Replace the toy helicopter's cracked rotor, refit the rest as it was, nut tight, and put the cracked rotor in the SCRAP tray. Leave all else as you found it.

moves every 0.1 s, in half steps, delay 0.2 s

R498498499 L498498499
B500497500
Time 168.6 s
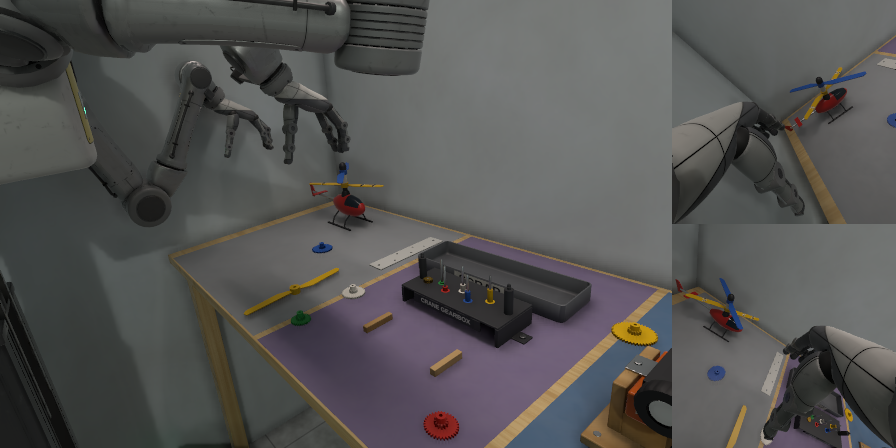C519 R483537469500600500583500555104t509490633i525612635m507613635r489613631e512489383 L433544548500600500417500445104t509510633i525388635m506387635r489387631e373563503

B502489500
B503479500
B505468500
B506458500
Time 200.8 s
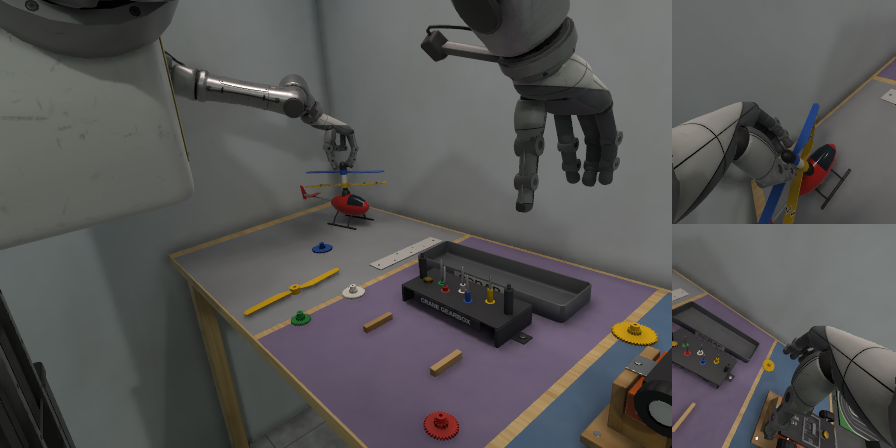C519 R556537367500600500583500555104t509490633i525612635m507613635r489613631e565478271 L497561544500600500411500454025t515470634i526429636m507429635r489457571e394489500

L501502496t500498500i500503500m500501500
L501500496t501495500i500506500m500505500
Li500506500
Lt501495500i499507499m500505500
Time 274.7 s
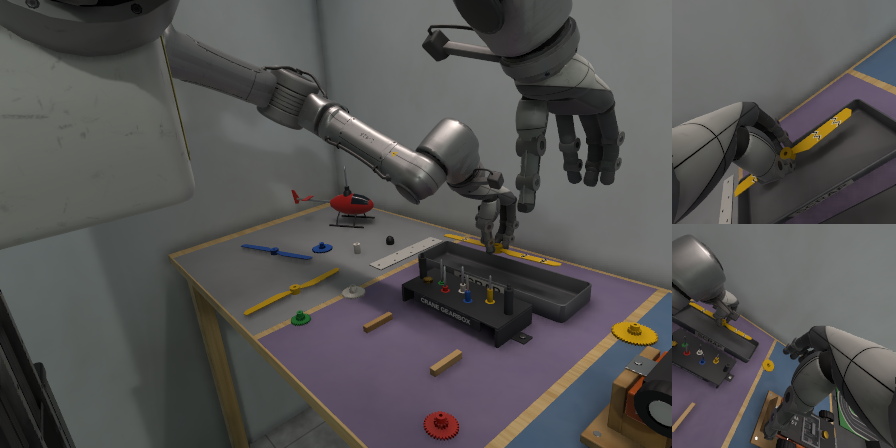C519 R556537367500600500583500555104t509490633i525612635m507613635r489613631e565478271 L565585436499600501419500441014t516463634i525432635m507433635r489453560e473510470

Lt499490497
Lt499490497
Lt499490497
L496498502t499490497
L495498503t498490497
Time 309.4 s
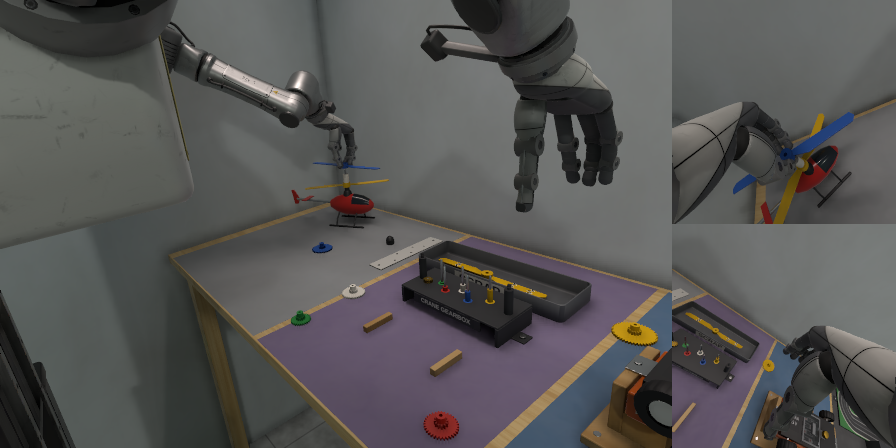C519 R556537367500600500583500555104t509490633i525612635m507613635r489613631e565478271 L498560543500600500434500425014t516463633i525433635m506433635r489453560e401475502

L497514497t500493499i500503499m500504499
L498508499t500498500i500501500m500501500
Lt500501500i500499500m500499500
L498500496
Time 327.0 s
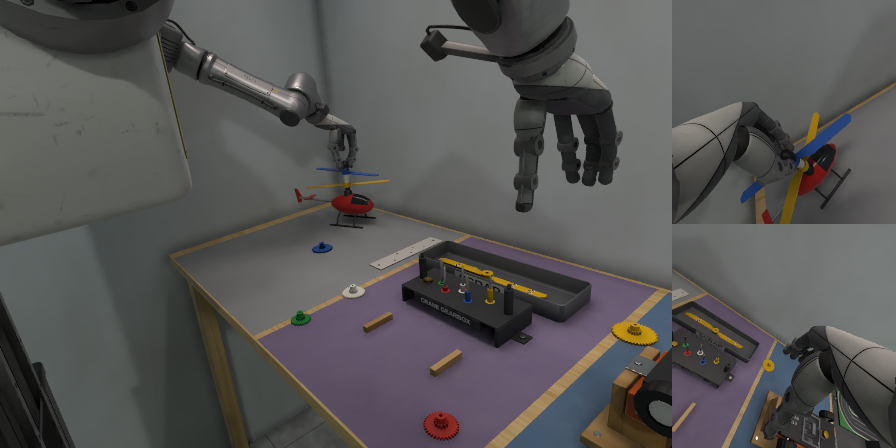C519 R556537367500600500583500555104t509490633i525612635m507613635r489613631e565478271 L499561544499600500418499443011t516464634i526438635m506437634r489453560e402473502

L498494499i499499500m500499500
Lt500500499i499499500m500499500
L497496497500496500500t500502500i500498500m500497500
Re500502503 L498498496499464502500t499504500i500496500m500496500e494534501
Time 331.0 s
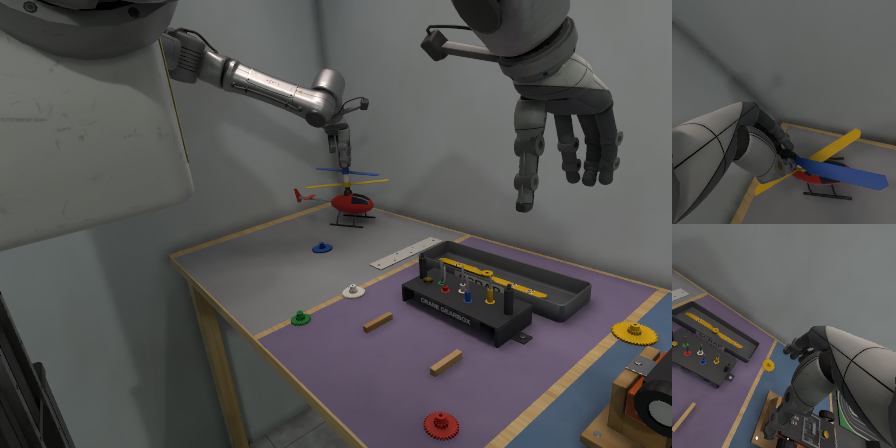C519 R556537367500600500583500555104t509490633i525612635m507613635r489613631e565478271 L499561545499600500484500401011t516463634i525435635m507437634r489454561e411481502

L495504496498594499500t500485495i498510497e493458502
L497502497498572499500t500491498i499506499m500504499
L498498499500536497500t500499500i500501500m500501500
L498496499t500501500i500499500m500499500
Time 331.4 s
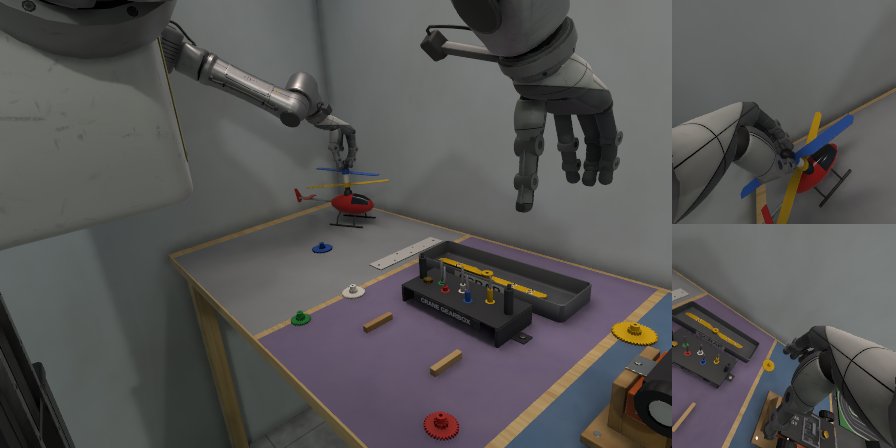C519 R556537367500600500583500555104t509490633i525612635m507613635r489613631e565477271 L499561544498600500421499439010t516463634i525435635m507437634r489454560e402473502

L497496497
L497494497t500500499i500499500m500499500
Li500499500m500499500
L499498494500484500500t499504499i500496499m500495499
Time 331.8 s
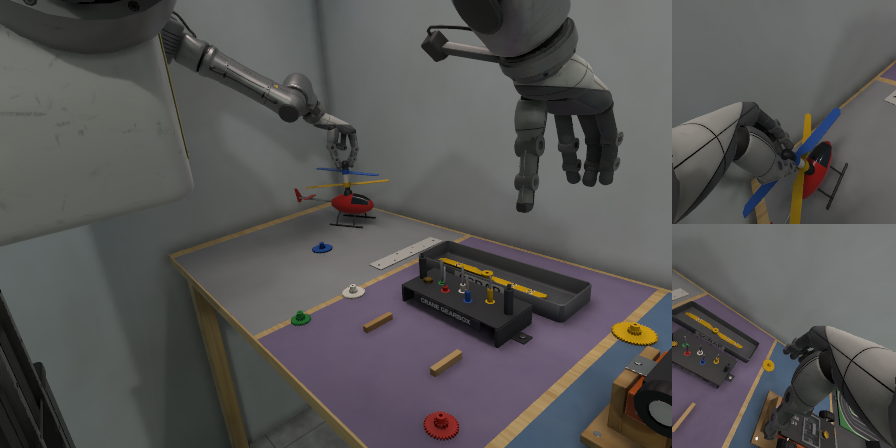C519 R556537367500600500583500555104t509490633i525612635m507613635r489613631e565477271 L499561545500600500412500452014t516465634i526434636m507436635r489454560e403470502

Re500504503 L499498494499448502500t499505500i499495499m500494500r500502505e493542499
L500498497500418500500r500503507
L498498499503400500500i500499500r500503507
L501496498503392500500r500500506e554538501
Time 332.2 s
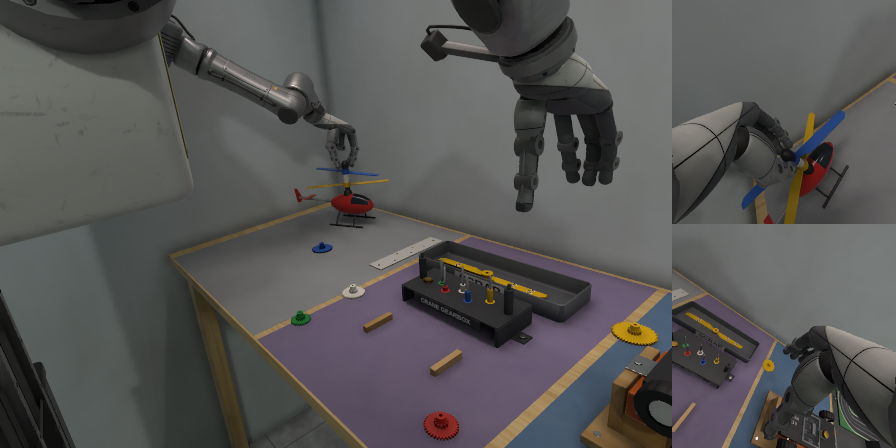C519 R556537367500600500583500555104t509490633i525612635m507613635r489613631e565477271 L498561544499600499421499438022t516468634i526430635m507431634r489455561e402473502

L503498497502388501500
L501496498502388501500e596536497
L500498497502390501500r500500501
L501496496500388503500e612526484
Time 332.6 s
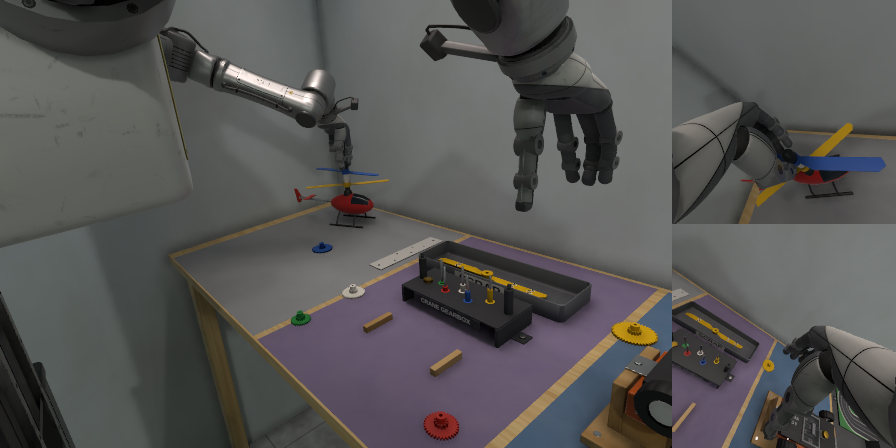C519 R556537367500600500583500555104t509490633i525612635m507613635r489613631e565477271 L498561545501600499477499403025t515470634i525429635m507429635r489457569e410482502

L498498496500388503500
L501496496502396504500e611524470
L499498494500434503500
hold
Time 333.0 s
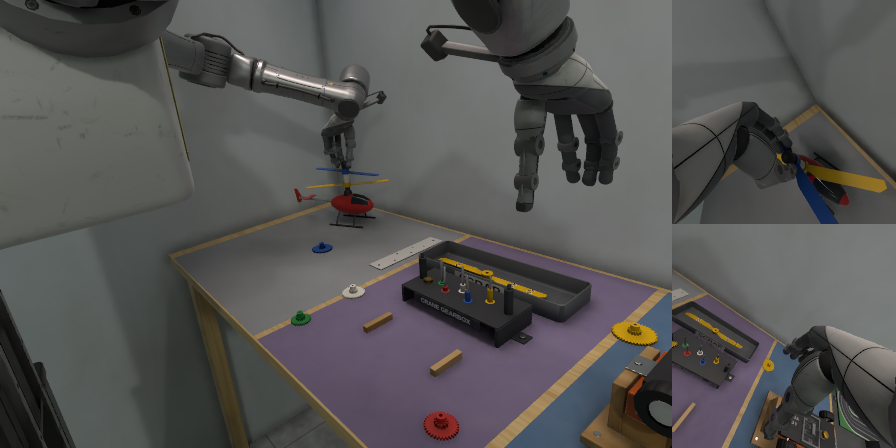C519 R556537367500600500583500555104t509490633i525612635m507613635r489613631e566477271 L498561545502600500565499424025t515470634i526429635m507429635r489456571e430488500

hold
hold
hold
L498498499t500499500i500501500m500501500
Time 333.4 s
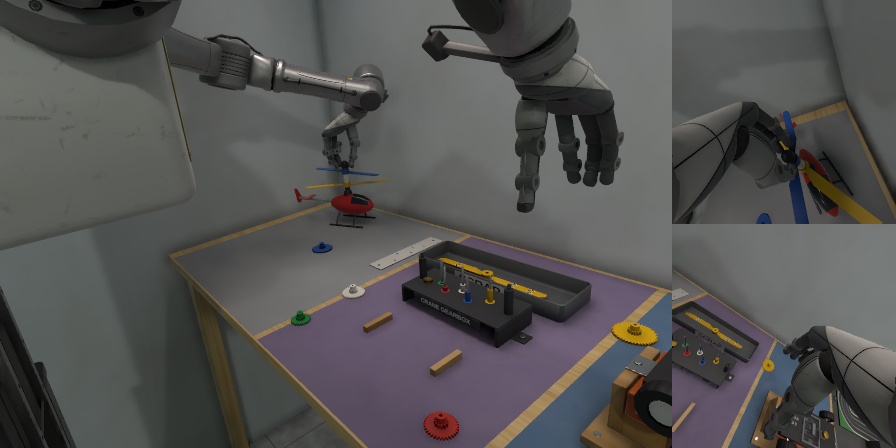C519 R556537367500600500583500555104t509490633i525612635m507613635r489613631e565477271 L499561544501600500584499445025t515470634i526429635m507429635r489456571e439489497

Lt501496500i500504500m500504500
Li500504500
Lt501496500i500504500m500504500
Lt500497500i500504500m500504500
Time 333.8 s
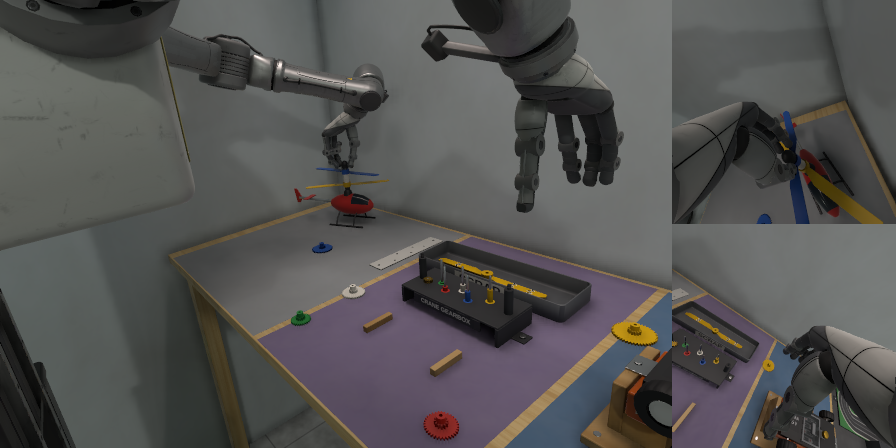C519 R556537367500600500583500555104t509490633i525612635m507613635r489613631e565478271 L499561544500600500584500445023t515469634i526430635m507430635r489456571e439489497

Lt500502500i500504500m500504500
Li500505500m500504500
Li500499500m500505500
Li500499500m500505500
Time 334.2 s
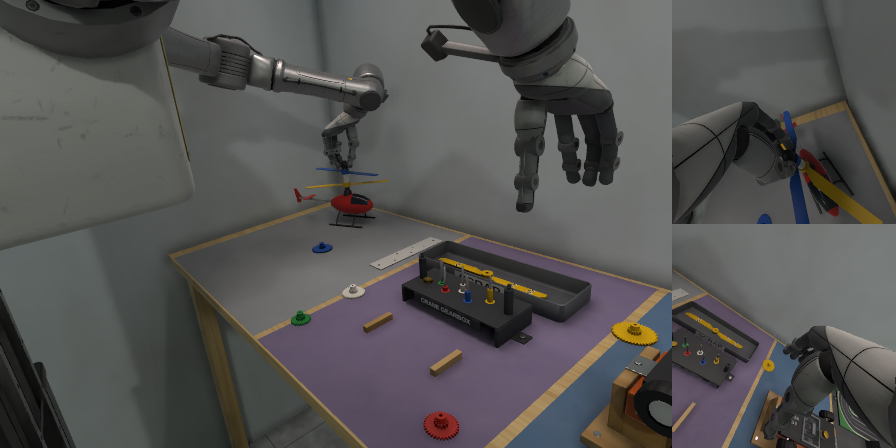C519 R556537367500600500583500555104t509490633i525612635m507613635r489613631e565478271 L498561544500600500584500445015t516467634i526435635m507436635r489456571e439489497

Lt500497500i500502500m500501500
Lt501492498i499506498m500502498r500500498
Lt501492498r500500497
Lt500492498m500503498r500500497
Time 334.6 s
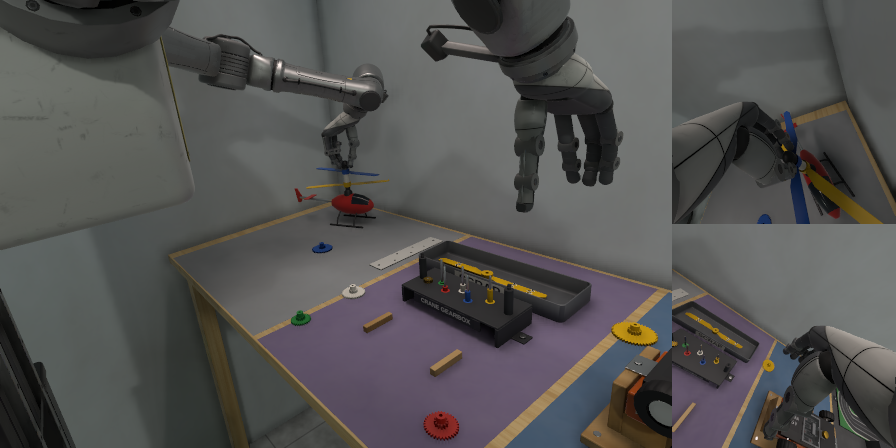C519 R556537367500600500583500555104t509490633i525612635m507613635r489613631e565478271 L498561545500600500584500445016t515469634i526435636m507439636r489456571e439489497

L498500499t500491498i499505499m500504498r500500497
L498504499500506500500t500490497i499506498r500500497
L497504500500544500500t500490497r500500497
L497502500500588500500t500488497i499507498m499505498r500499497
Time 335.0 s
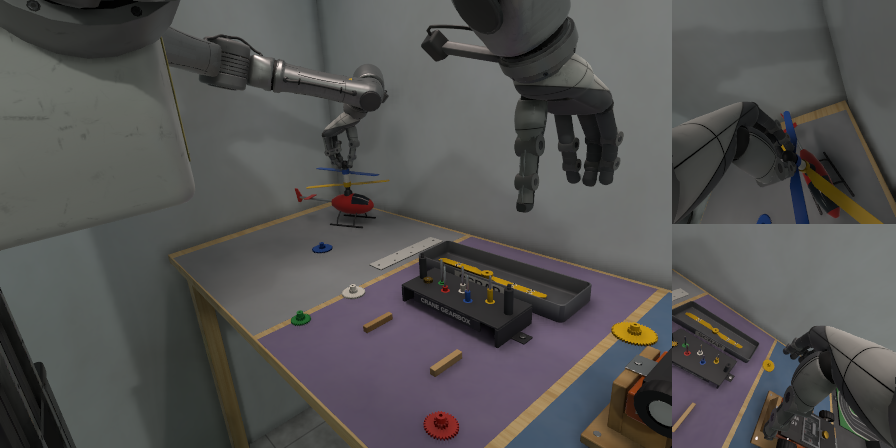C519 R556537367500600500583500555104t509490633i525612635m507613635r489613631e565478271 L498561545500600500584500445012t516467634i525438635m507439634r489456567e439489497

L496502499500608500500t501486496r500499497e408470523
L495502496498612499500t501485496i498508498m499506498r500499497
L495502496497614500500t501484496i498509497
L497502497498614499500t500485496r500499498e414470507
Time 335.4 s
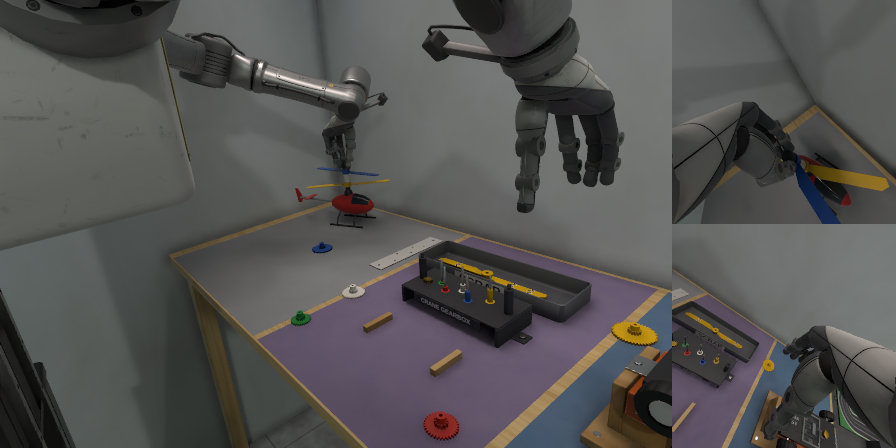C519 R556537367500600500583500555104t509490633i525612635m507613635r489613631e565477271 L499561545500600500554500416011t516466634i526438635m507440634r489456564e426486501

L497502497498612499500t500485495
L495502496498610499500t500485495r500499499
L495502496498602499500t500486495
L495504496498592499500t500486495e492458501
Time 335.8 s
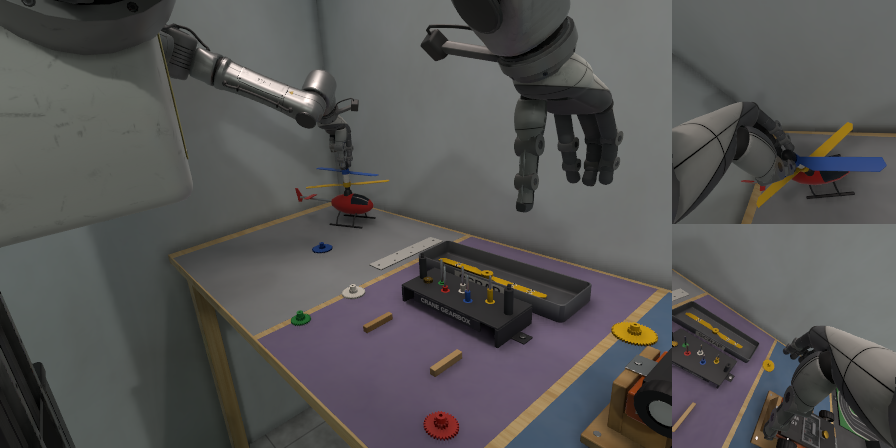C519 R556537367500600500583500555104t509490633i525612635m507613635r489613631e565477271 L499561545499600500465499406010t516465634i526438635m506440634r489454561e407479502

L498500499498572499500t500492498i499506498m500503499
L498498499500536497500t500499500i500501500m500501500
L498496499500510497500t500501500i500499500m500499500
L497494497m500499500
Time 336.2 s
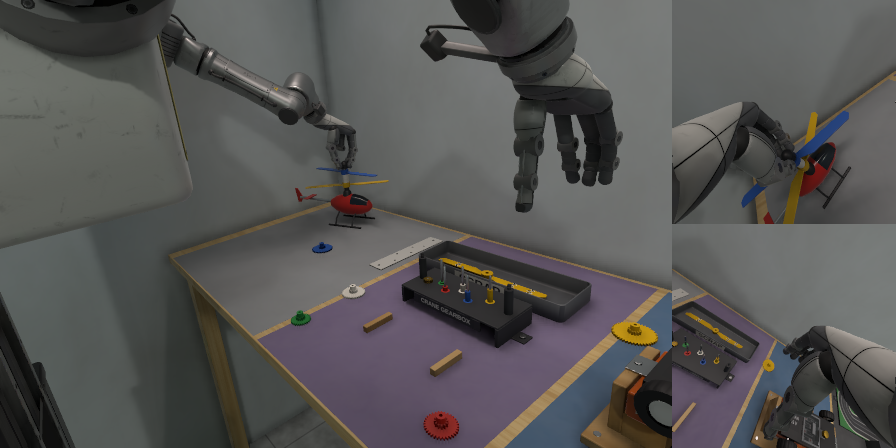C519 R556537367500600500583500555104t509490633i525612635m507613635r489613631e566478271 L498561544498600500414498448010t516465633i526438635m506441634r489454560e403470502

L497494497i500499500m500499500
Lt500501500i500499500m500499500
L500496497499484502500t499504500i499496500m500495500
Re500504503 L501498496499448502500t499506500i500492499m500489500r500502505e496538499
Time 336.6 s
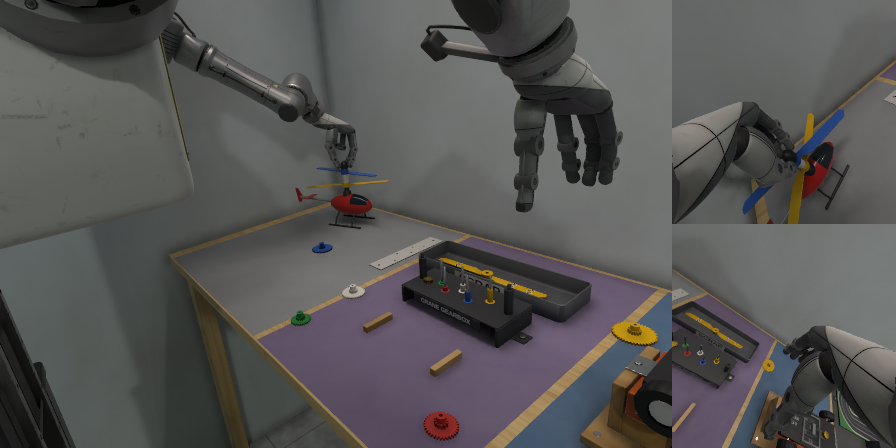C519 R556537367500600500583500555104t509490633i525612635m507613635r489613631e566477271 L498561545499600499412499452014t516467634i526436636m506439635r489454560e403469502

L498498496502418501500t499504500i499493499m501491500r500503507
L498498499503400500500t500501501i500497500r500503507
L501496498503392500500t500498500m501500500r500501506
L503498497503388500500t500498500e578536500
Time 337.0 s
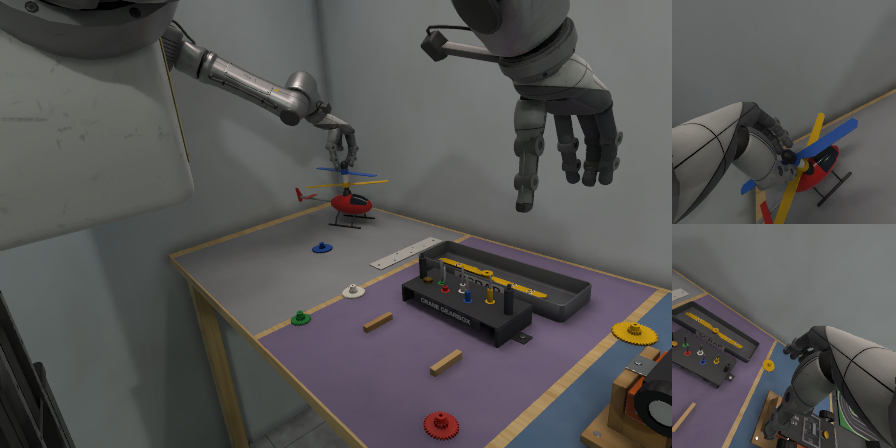C519 R556537367500600500583500555104t509490633i525612635m507613635r489613631e565478271 L498561544499600498433498426027t515472634i526429635m506429635r489456565e402475502

L503498497502388501500
L501496496502388501500
L498498496502388504500r500500501e612530484
L500498497502388504500e620522478
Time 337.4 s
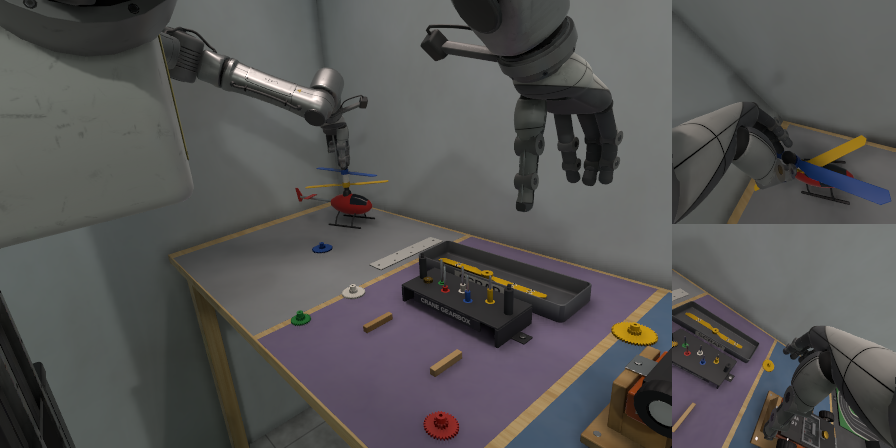C519 R556537367500600500583500555104t509490633i525612635m507613635r489613631e565477271 L498561545501600499508499400025t515470634i526429636m507429635r489457571e415482502

L501496496502396504500
L501496493500434503500
L499496494500476503500
hold
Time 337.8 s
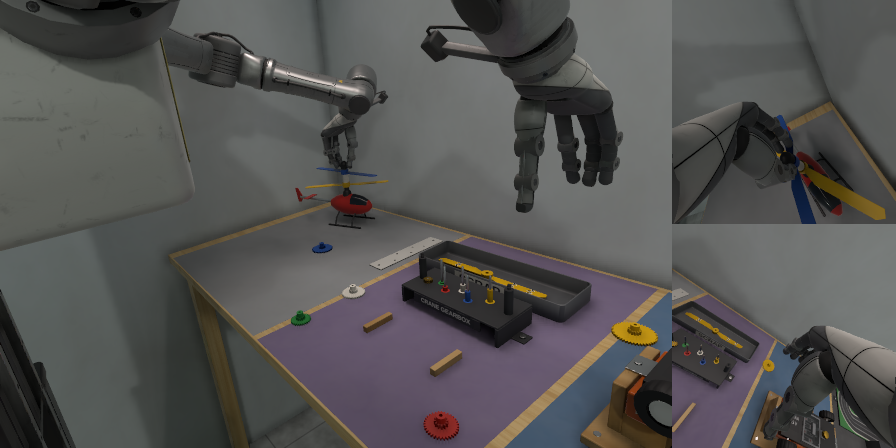C519 R556537367500600500583500555104t509490633i525612635m507613635r489613631e566478271 L498561545501600500578499437025t515470634i526429636m507429635r489457571e436488498

hold
L494500498
L494500498t500499500i500502500m500501500
Lt501496500i500506500m500504500
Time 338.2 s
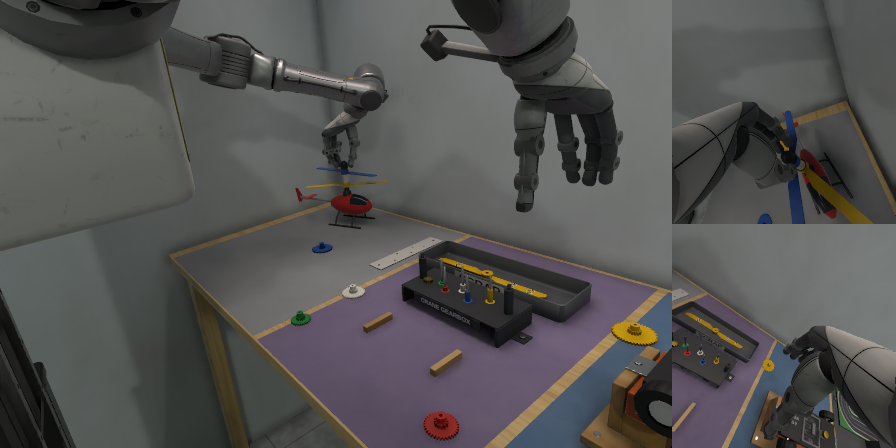C519 R556537367500600500583500555104t509490633i525612635m507613635r489613631e565478271 L498561544500600500584500446025t515470634i526429636m507429635r489457571e439489497

hold
Lt501496500i500506499m500504500
Lt500501500i500506500m500504500
Lm500504500
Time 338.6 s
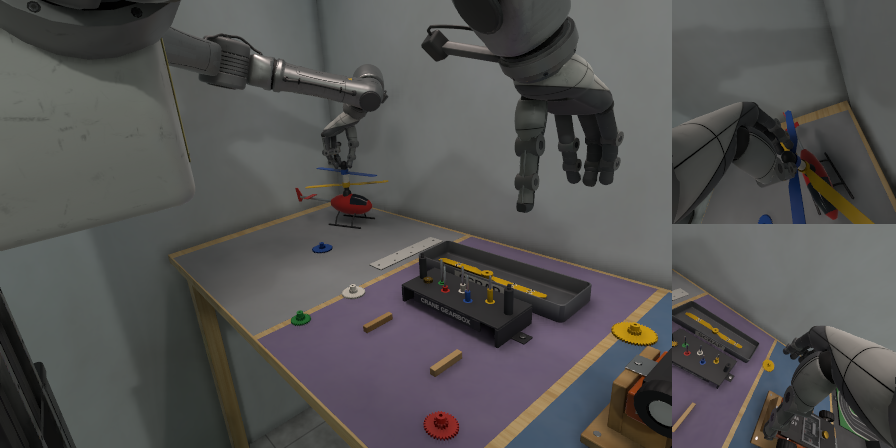C519 R556537367500600500583500555104t509490633i525612635m507613635r489613631e565478271 L498561544500600500584500446020t515468634i526432636m507432635r489457571e439489497

Li499499500m500504500
Lt500501500m500505500
Lm500505500
Lt500494499i500505499m499502499r500500499
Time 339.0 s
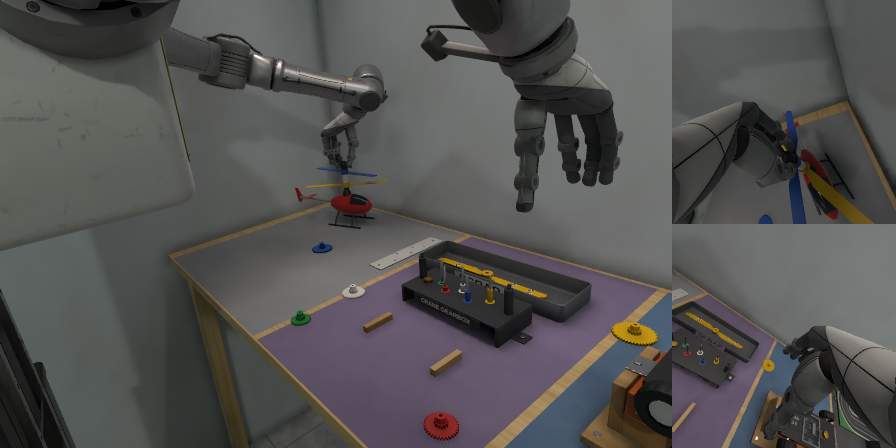C519 R556537367500600500583500555104t509490633i525612635m507613635r489613631e565478271 L498561544500600500584500446016t515469634i526437636m507437635r489457571e439489497

Lt501489498i500508499m499502498r500500497
Lt501491498i500506499m500501498
Lt501491498m500503498r500500497
L498502499t501490497i498505498m500504498r500500497
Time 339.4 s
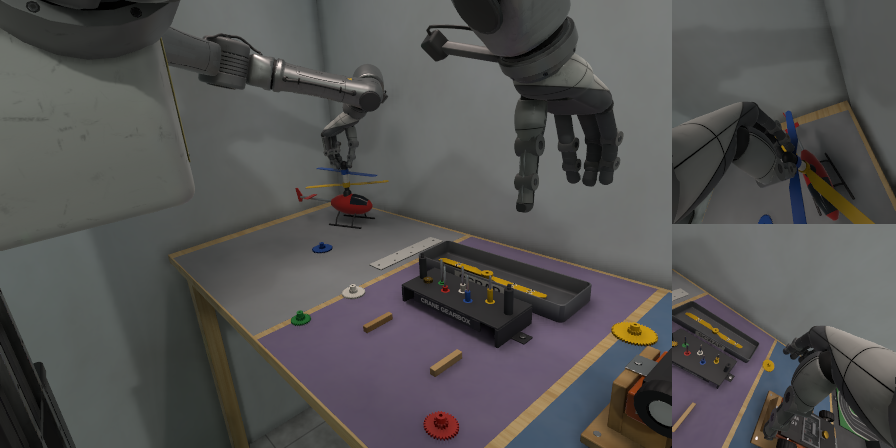C519 R556537367500600500583500555104t509490633i525612635m507613635r489613631e565478271 L498561544500600500584500446013t516468634i526439635m506439635r489457570e439489497

L498506499500508500500t501488497i498506498m500505498r500500497
L498506499500546500500t501488497r500500497
L497504500498586499500t501487496i499508497r500499497e428478521
L496504499498608499500t501486496i499509497m499505498r500499497
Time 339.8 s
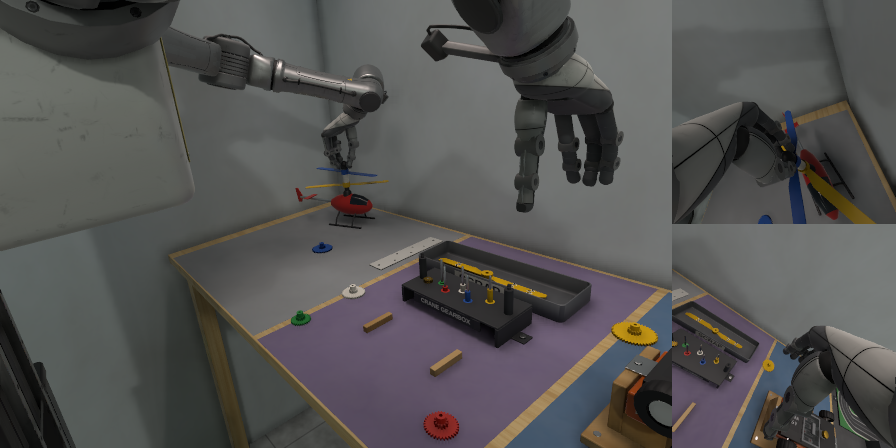C519 R556537367500600500583500555104t509490633i525612635m507613635r489613631e565478271 L498561544500600500583500444012t516467634i525439635m507439634r489457566e438489497

L494504498498612499500t501484496i498510497m499506498r500499497e405468517
L495504496498612499500t501484496r500499498
L495504496498612499500t501484495m500505498
L495504496498612499500t501484495i498510496r500498499e423470501
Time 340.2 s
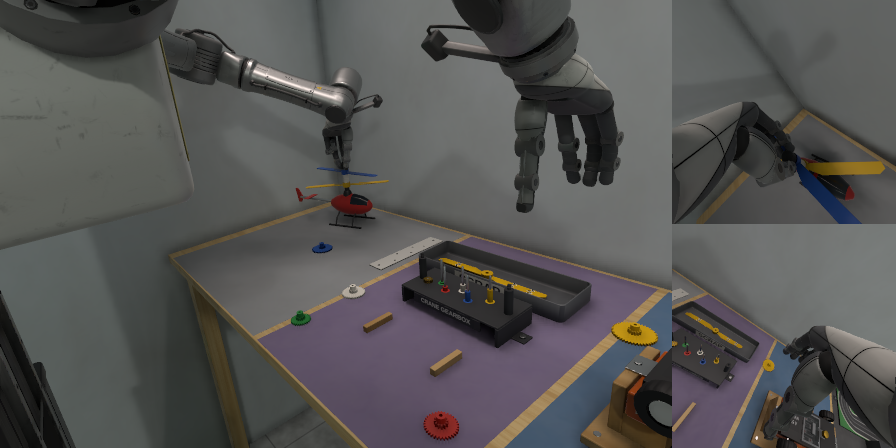C519 R556537367500600500583500555104t509490633i525612635m507613635r489613631e565478271 L498561545500600500535500406011t516467634i526439635m507440634r489456563e420483502

L495504496498610499500t501485495
L495504496498602499500t500485496
Re500504503 L495504496498592499500t500485495e492464501
L496502499498572499500t500491498i499506498m500503499
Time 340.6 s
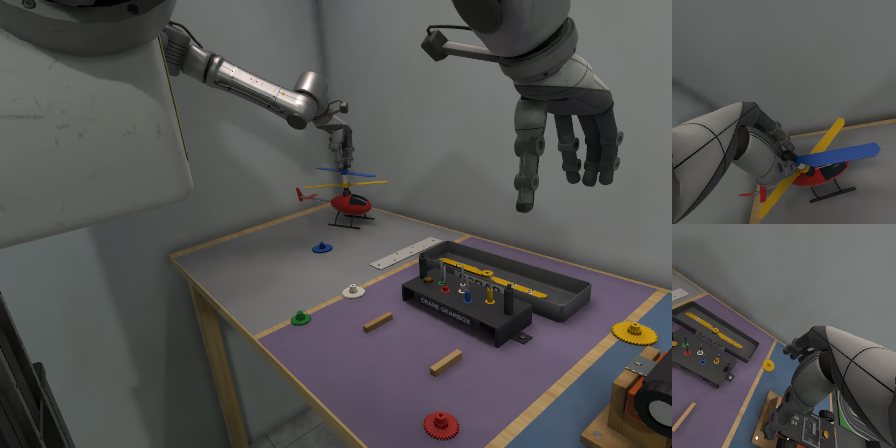C519 R556537367500600500583500555104t509490633i525612635m507613635r489613631e565478271 L498561544499600500446499416011t516466634i526439636m507440634r489454561e404476502

L497498500500538497500t500499500i500501500m500501500
L497496500t500501500i500499500m500499500
L497494500m500499500
Li500499500m500498500
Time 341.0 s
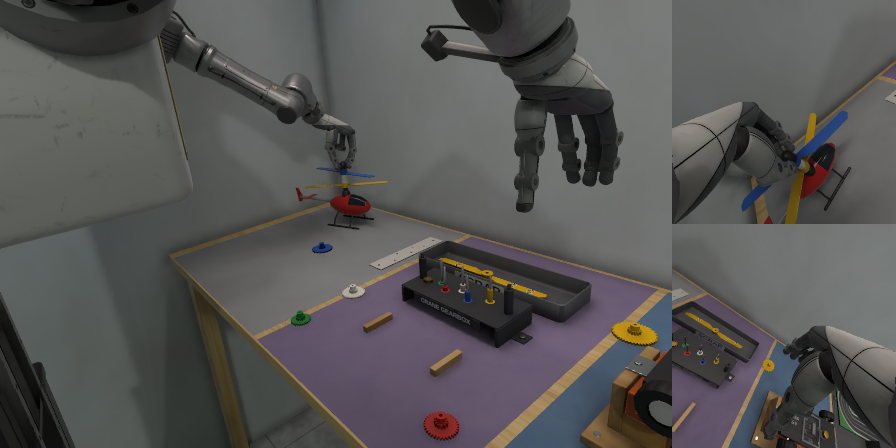C519 R556537367500600500583500555104t509490633i525612635m507613635r489613631e565478271 L498561544499600500413499451011t516467634i526439636m507440634r489454560e403469502

Lt500500499i500499500
L498498496500482500500t499504500i499495500m500495500
L498498496499446502500t499506500i499491499m500492500r500502505
L500498497500418500500t499504500i499493499m500492500r500501506
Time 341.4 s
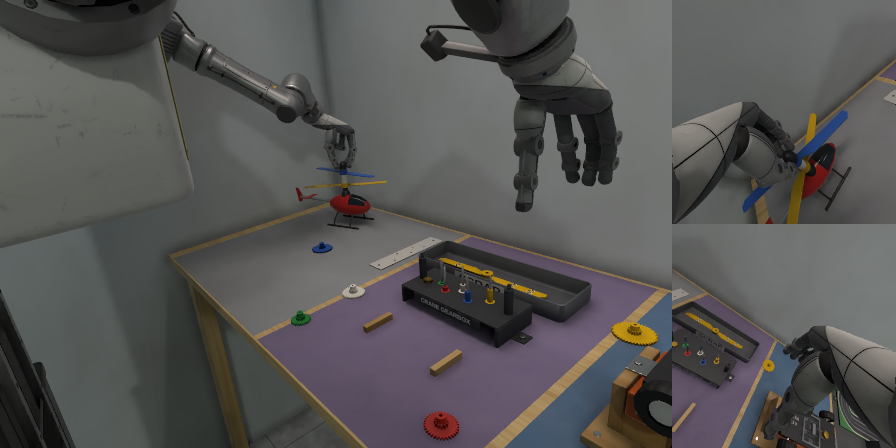C519 R556537367500600500583500555104t509490633i525612635m507613635r489613631e565478271 L498561544500600500412500452015t515468634i527436636m507438635r489454560e403469502

L501496498503408500500t500501500i500497500m500495501r500501506
L503498497503406500500t500498500r500501505
L500498497502406501500t500497500r500502504
L500498497502406501500r500501503
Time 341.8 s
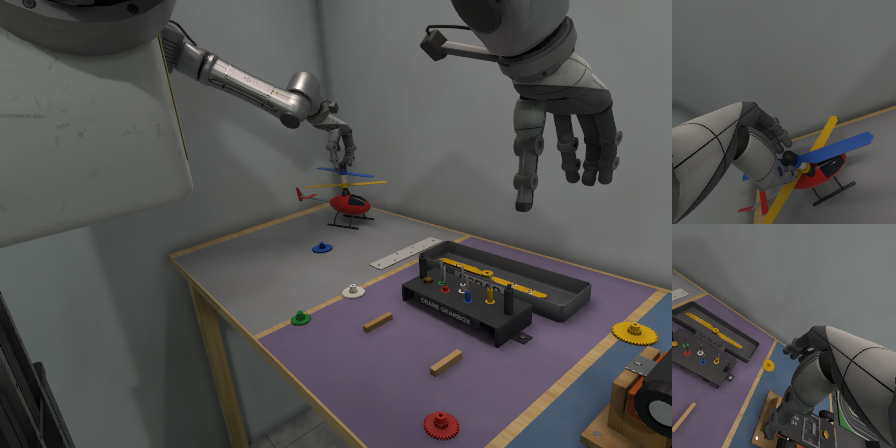C519 R556537367500600500583500555104t509490633i525612635m507613635r489613631e565478271 L497561544500600499440499420028t515473634i525429635m507430635r489455566e403476502

L501498496502406501500
L501500496502406501500t500498500r500500501e593530491
L501498496500408503500t500499500
L501496496500408503500e601518482
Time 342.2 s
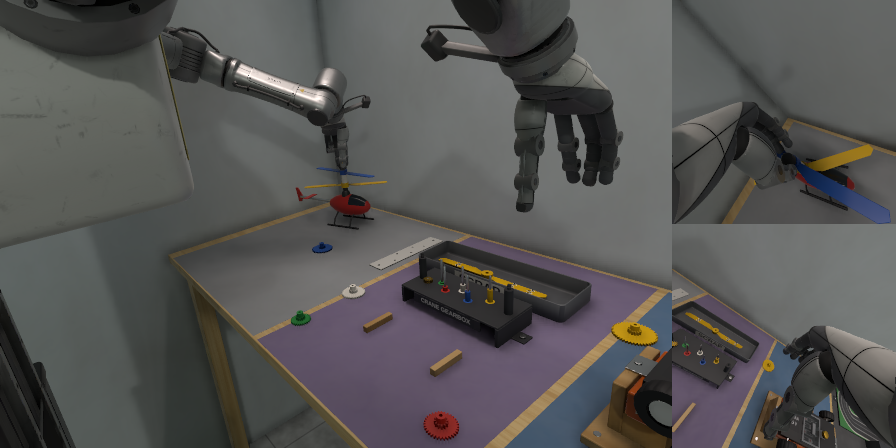C519 R556537367500600500583500555104t509490633i525612635m507613635r489613631e565478271 L498561545501600500515499401026t515471634i526429636m507429635r489457571e416483502

L500498497499406502500
L498496496500424503500
L498498493500460503500
hold
